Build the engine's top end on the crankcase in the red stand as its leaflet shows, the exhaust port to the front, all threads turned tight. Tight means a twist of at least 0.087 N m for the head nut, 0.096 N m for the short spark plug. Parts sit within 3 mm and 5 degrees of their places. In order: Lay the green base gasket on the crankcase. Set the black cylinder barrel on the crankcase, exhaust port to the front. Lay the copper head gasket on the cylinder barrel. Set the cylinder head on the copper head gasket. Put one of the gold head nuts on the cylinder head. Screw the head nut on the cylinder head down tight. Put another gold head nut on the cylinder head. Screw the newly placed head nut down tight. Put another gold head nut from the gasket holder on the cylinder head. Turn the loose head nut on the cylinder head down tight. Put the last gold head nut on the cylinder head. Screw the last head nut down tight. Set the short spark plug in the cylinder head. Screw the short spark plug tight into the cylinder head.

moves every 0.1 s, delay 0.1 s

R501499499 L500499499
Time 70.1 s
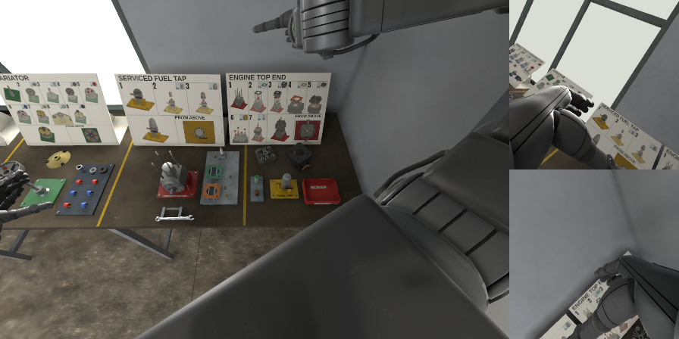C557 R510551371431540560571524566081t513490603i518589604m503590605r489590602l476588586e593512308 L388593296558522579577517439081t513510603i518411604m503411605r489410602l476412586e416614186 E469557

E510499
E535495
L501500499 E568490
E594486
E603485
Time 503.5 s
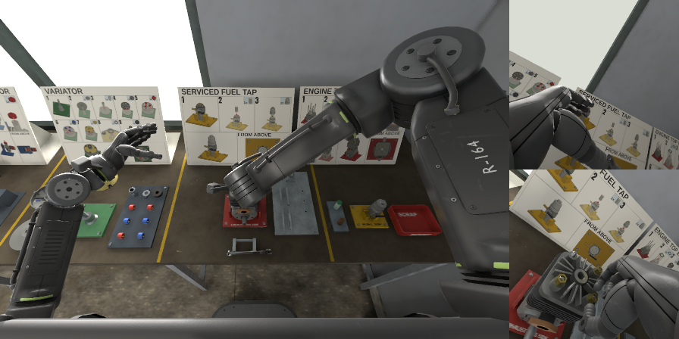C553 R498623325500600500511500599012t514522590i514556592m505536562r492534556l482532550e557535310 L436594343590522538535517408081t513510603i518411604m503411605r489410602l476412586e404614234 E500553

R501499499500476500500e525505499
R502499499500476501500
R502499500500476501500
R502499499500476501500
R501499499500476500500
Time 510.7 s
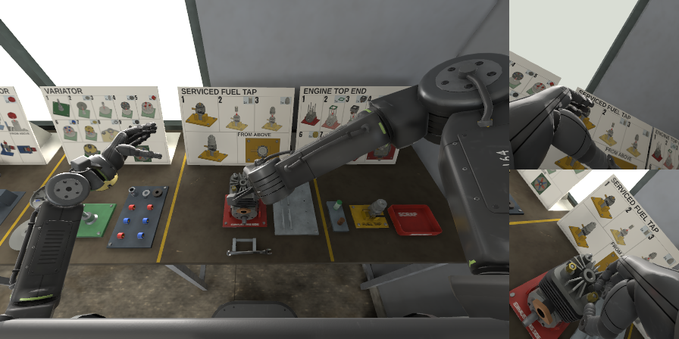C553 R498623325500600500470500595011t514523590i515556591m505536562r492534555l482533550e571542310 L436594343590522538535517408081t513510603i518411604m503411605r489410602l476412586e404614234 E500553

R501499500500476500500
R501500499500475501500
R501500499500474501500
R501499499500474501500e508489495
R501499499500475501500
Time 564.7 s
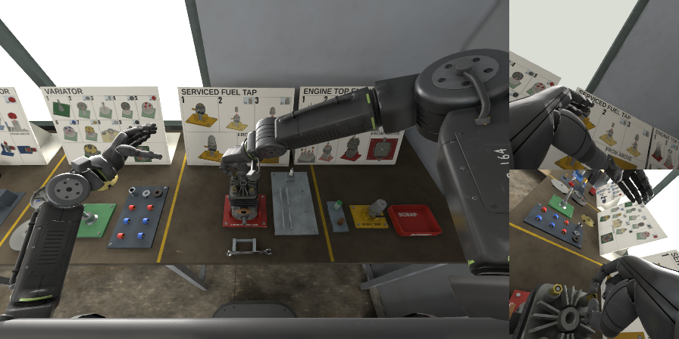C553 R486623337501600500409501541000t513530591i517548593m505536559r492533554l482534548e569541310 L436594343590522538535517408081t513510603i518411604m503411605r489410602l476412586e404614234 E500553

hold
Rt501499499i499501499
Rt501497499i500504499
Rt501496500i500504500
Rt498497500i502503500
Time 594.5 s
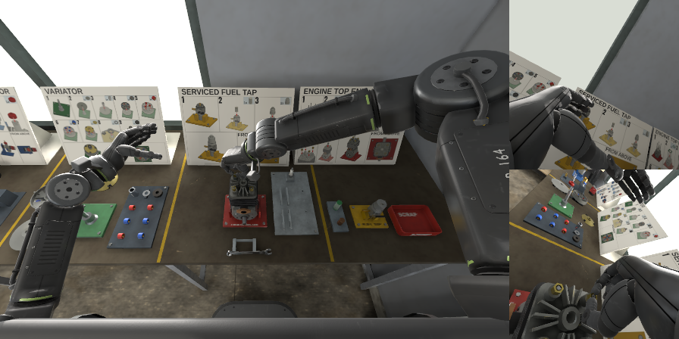C553 R486623337501600500409501541000t515530590i515548592m505536556r492533551l482533546e569542310 L436594343590522538535517408081t513510603i518411604m503411605r489410602l476412586e404614234 E500553

hold
hold
Rm500501499r500501499l500501499
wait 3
Ri502492496m500501500r500501499l500501499
hold
hold
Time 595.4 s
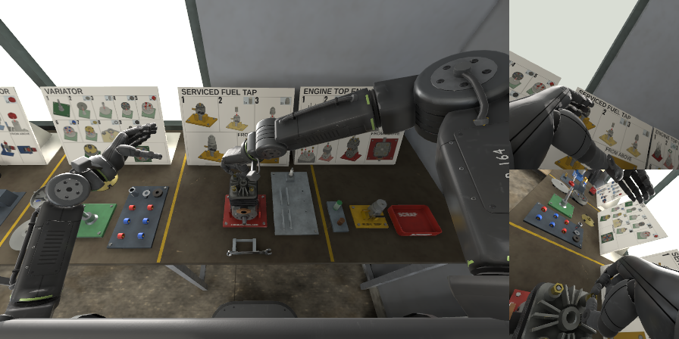C553 R486623337501600500409501541001t515530590i516548592m505538553r492535548l481535543e569542310 L436594343590522538535517408081t513510603i518411604m503411605r489410602l476412586e404614234 E500553

Rt501503498i500497498m500499501r500499501l500499501
Rt500497500i499504500m500499502r500499502l500499502
Rt499496500i500505500m500499502r500499503
Rt496497500i504503500m500500502l501500502
Rt493500500i507500500m500500502r500500502
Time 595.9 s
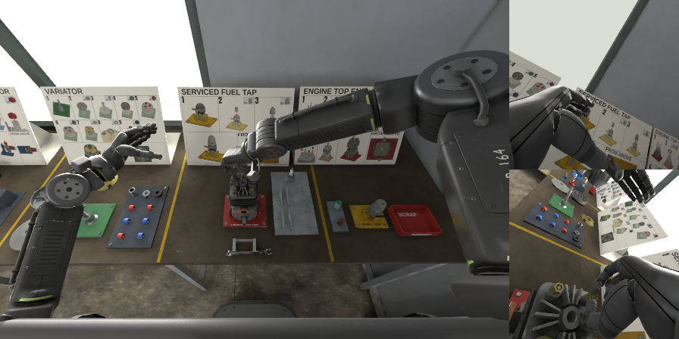C553 R486623337501600500409501541005t514527590i516552592m505537555r492534550l481534545e569542310 L436594343590522538535517408081t513510603i518411604m503411605r489410602l476412586e404614234 E500553

Rt491503500i507497500r500500502
Rt494504500i504496500m500500502l500500501
Rt500505500i500494499
Rt505508498i496492497r500500501
Rt507509497i494491496
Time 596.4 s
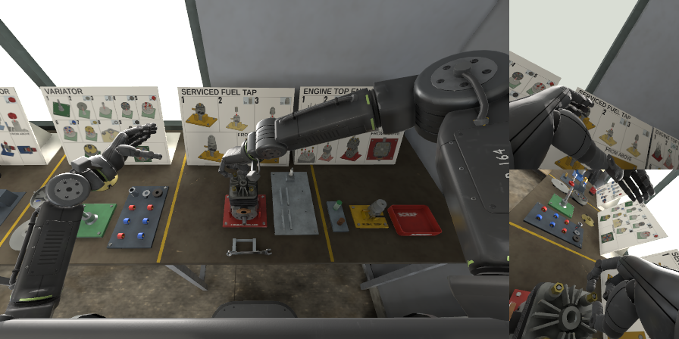C553 R486623337501600500409501541000t506531590i523547591m505537558r492534552l482535546e569542310 L436594343590522538535517408081t513510603i518411604m503411605r489410602l476412586e404614234 E500553

Rt507506498i496494497l500499501
hold
Rt507506497m500500501
Ri497493496
Rt506507496r500500501
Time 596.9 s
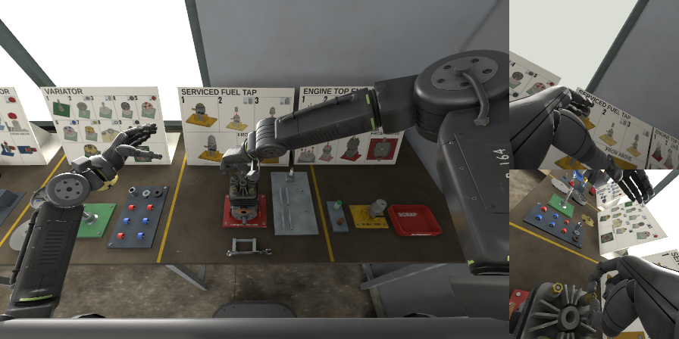C553 R486623337501600500409500541000t510531591i521547592m505537558r492534553l482534547e569542310 L436594343590522538535517408081t513510603i518411604m503411605r489410602l476412586e404614234 E500553

Rt506507495i496493495
Rt507507495
Rt506508495i498492495
Rt505508496i500492496
Rt502499500i499501500
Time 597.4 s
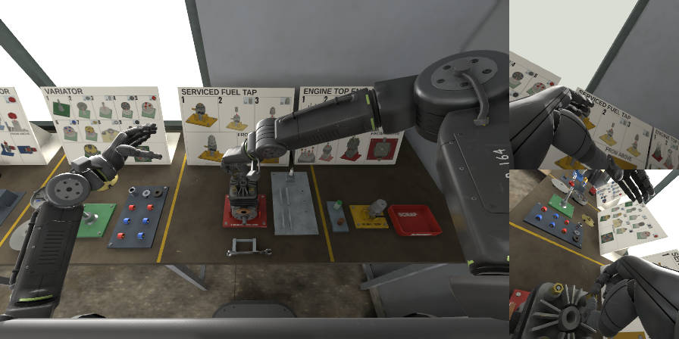C553 R486623337501600500409501541000t515530590i516548592m505537559r492534553l482534547e569542310 L436594343590522538535517408081t513510603i518411604m503411605r489410602l476412586e404614234 E500553

Rt502496500i499504500
Ri499505500
Rt498497500i502503500
Rt493499500i506500500
Rt490502500i509497500
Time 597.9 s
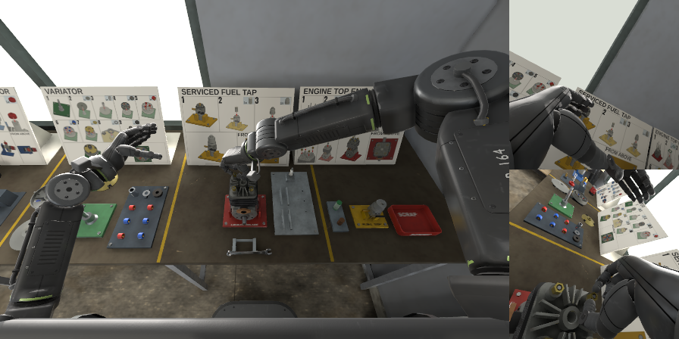C553 R486623337501600500409501541006t515526590i516553593m505537559r492534553l482534547e569542310 L436594343590522538535517408081t513510603i518411604m503411605r489410602l476412586e404614234 E500553

Rt490503500i507496500
Rt496505500i502495499
Rt502507499i497493498
Rt507509497i495491496
Rt508507498
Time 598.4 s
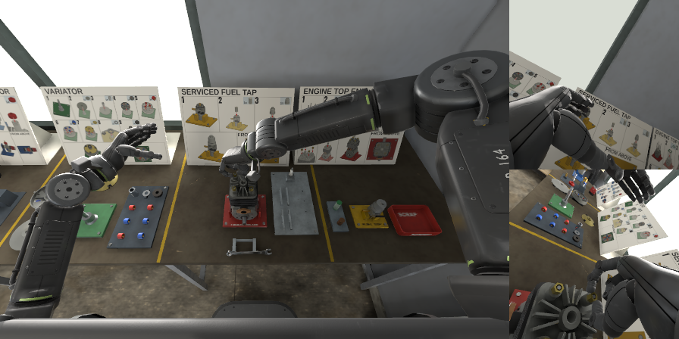C553 R486623337501600500409501541000t507532590i522546592m505537559r492534553l482534547e569542310 L436594343590522538535517408081t513510603i518411604m503411605r489410602l476412586e404614234 E500553

hold
Ri496494496
Rt507505497
Rt508506496
Ri497493495
